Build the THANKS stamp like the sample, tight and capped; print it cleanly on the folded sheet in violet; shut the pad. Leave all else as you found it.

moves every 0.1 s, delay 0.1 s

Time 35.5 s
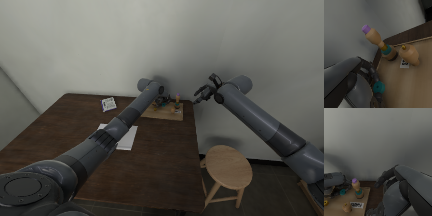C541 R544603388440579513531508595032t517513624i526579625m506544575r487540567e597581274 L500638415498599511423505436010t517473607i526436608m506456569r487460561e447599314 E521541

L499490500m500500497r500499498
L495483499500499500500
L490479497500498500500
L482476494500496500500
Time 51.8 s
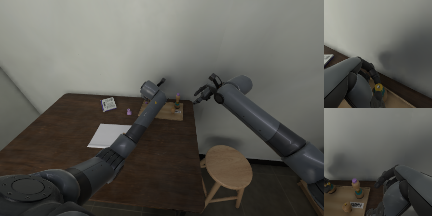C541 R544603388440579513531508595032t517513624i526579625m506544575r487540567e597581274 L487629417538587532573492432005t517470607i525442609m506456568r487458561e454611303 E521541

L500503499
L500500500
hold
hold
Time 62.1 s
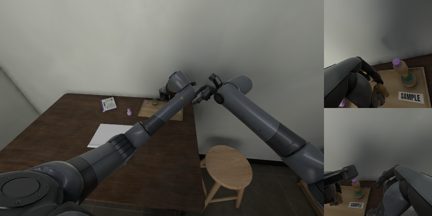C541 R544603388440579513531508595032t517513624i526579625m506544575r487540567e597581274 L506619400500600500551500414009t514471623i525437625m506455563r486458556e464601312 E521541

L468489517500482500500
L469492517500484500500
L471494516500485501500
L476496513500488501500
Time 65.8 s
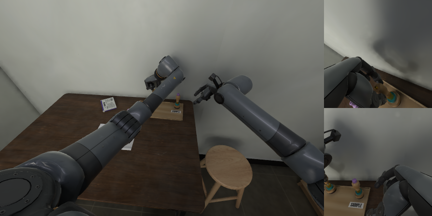C541 R544603388440579513531508595032t517513624i526579625m506544575r487540567e597581274 L487613417500600500581500441009t517472623i525437625m506455563r486457556e469584322 E521541

hold
L499497497
L497494494
L496495491
L496499490
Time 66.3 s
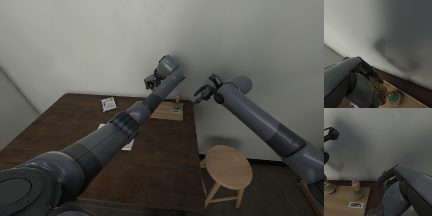C541 R544603388440579513531508595032t517513624i526579625m506544575r487540567e597581274 L486611415500600500581500441009t517472623i525437625m506455563r486457556e468585321 E521541

L496503490500499500500
L496505492
L498504495
hold
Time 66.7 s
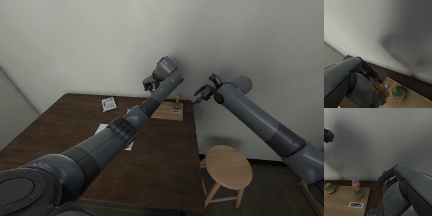C541 R544603388440579513531508595032t517513624i526579625m506544575r487540567e597581274 L485612411500600500581500442009t517472623i525437625m506455563r486457556e465590319 E521541

hold
hold
L501500501
L501500503
L502500505
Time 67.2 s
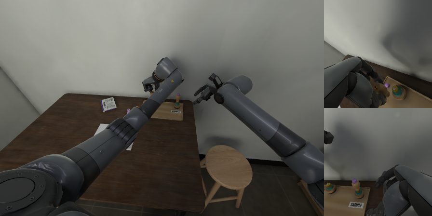C541 R544603388440579513531508595032t517513624i526579625m506544575r487540567e597581274 L485613411500600500581500442009t517472623i525437625m506455563r486457556e465590319 E521541

L502499505
L502499505
L502500505
L502500505
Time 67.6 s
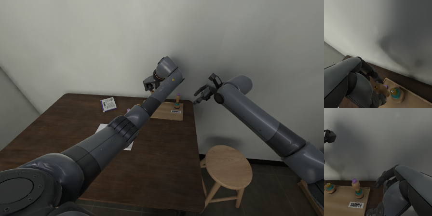C541 R544603388440579513531508595032t517513624i526579625m506544575r487540567e597581274 L485613413500600500581500442009t517472623i525437625m506455563r486457556e466588320 E521541

L502500505
L502500505
L502499505
L502499503
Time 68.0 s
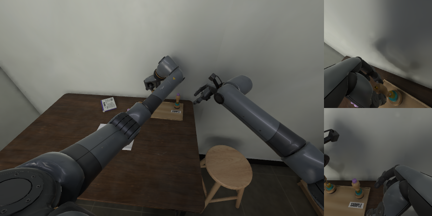C541 R544603388440579513531508595032t517513624i526579625m506544575r487540567e597581274 L486613416500600500581500442009t517472623i525437625m506455563r486457556e468585321 E521541

hold
L500501500
L499502500
L500504500
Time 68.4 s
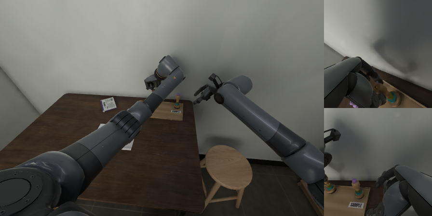C541 R544603388440579513531508595032t517513624i526579625m506544575r487540567e597581274 L487613417500600500581500442009t517472623i525437625m506455563r486457556e469584322 E521541

L500504500
L500504500
L500504500
L500500500
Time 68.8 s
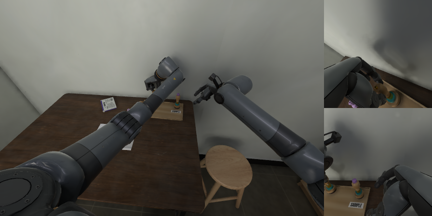C541 R544603388440579513531508595032t517513624i526579625m506544575r487540567e597581274 L487614417500600500581500442009t516472623i525437625m506455563r486457556e469585321 E521541

hold
hold
hold
hold
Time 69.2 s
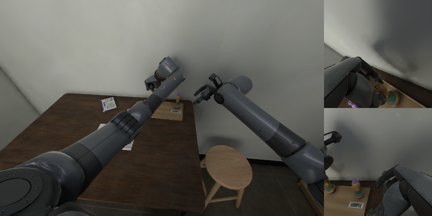C541 R544604388440579513531508595032t517513624i526579625m506544575r487540567e597581274 L487614417500600500581500442009t516472623i525437625m506455563r486457556e469584321 E521541

hold
L499500500
L499497500
L499495500500501500500
L500495500
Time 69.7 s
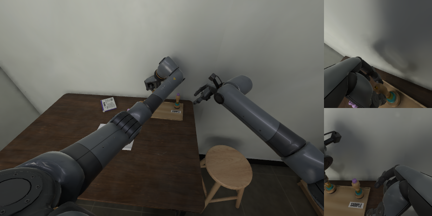C541 R544603388440579513531508595032t517513624i526579625m506544575r487540567e597581274 L486614417500600500581500442009t516472623i525437625m506455563r486457556e469584322 E521541

L500498499
hold
hold
L499497497
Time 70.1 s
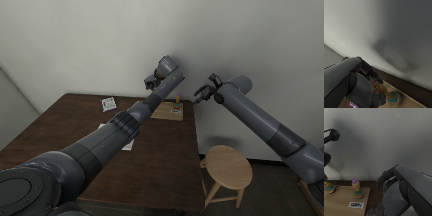C541 R544603388440579513531508595032t517513624i526579625m506544575r487540567e597581274 L486613417500600500581500441009t516472623i525437625m506455563r486457556e468585322 E521541

L497494494
L496495491
L496498490
L496502490
